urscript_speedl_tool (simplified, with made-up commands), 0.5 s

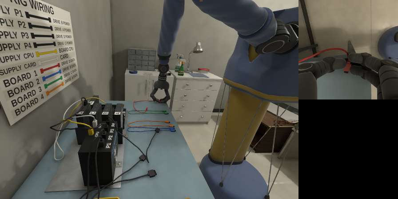R 111 430 930, 1 100 5, 100 0 -7, 5, tips 0 -16 158, 15 9 159, -15 14 159. Base. Camera 1231, 3 41 91, 100 -7 0

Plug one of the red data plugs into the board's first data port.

speedl(in_tool([0.013, 0.041, -0.016, -0.01, -0.01, 0.27]), a=5)
rq_move(255)
set_thumb([0.000, 0.001, 0.000])
set_index([0.000, 0.000, 0.000])
set_middle([0.000, 0.000, 0.000])
set_base([0.000, 0.000, 0.000])
